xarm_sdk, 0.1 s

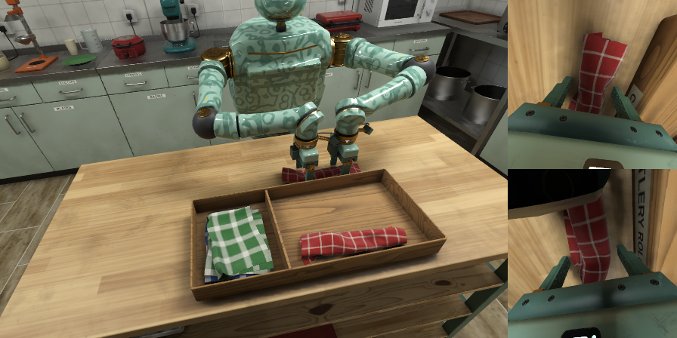R 477 -20 22, -1 1 -100, 100 -2 -1, 87. L 485 98 22, -2 -1 -100, 100 -3 -2, 74. Base. Camera 1115 -276 606, -77 11 -63, 19 98 -6
right.set_servo_cartesian([476.8, -19.8, 22.3, -179.3, -0.6, 88.7])
right.set_gripper_position(674)
left.set_servo_cartesian([484.7, 98.3, 22.2, -179.0, 0.5, 88.0])
left.set_gripper_position(575)
base.move(0.0, 0.0, 0.0)

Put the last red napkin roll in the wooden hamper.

right.set_servo_cartesian([477.4, -19.7, 16.7, -179.5, -0.2, 88.7])
left.set_servo_cartesian([485.3, 98.3, 16.6, -179.1, 0.5, 88.1])
base.move(0.0, 0.1, 0.0)
